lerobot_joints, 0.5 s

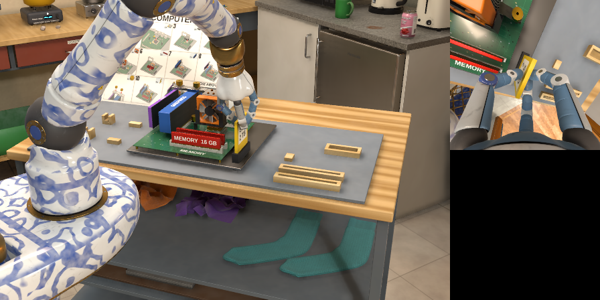R joints -103 -38 -102 119 -48 43 101, 499 -92 113, 30 7 -95, 24 -97 0, 8, tips 0 -13 145, 9 8 145, -5 9 146. Torso joints 568. Base. Camera -476 -910 638, 67 60 -43, 66 -75 -2
{"j1.pos": -102.5, "j2.pos": -38.0, "j3.pos": -102.0, "j4.pos": 118.9, "j5.pos": -48.2, "j6.pos": 42.6, "j7.pos": 101.4, "grip.pos": 5, "thumb_x.pos": 0.0, "thumb_y.pos": -12.7, "thumb_z.pos": 144.8, "index_x.pos": 9.1, "index_y.pos": 8.4, "index_z.pos": 144.7, "middle_x.pos": -4.9, "middle_y.pos": 9.1, "middle_z.pos": 145.6, "t1.pos": 568.3, "forward.pos": 0.0, "left.pos": 0.0, "turn_left.pos": 0.0}

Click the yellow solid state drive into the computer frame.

{"j1.pos": -96.6, "j2.pos": -35.0, "j3.pos": -93.0, "j4.pos": 114.6, "j5.pos": -41.6, "j6.pos": 51.1, "j7.pos": 95.8, "grip.pos": 45, "thumb_x.pos": 0.0, "thumb_y.pos": -38.5, "thumb_z.pos": 147.0, "index_x.pos": 34.0, "index_y.pos": 19.5, "index_z.pos": 146.1, "middle_x.pos": -37.0, "middle_y.pos": 20.4, "middle_z.pos": 145.6, "t1.pos": 568.4, "forward.pos": 0.0, "left.pos": 0.0, "turn_left.pos": 0.0}
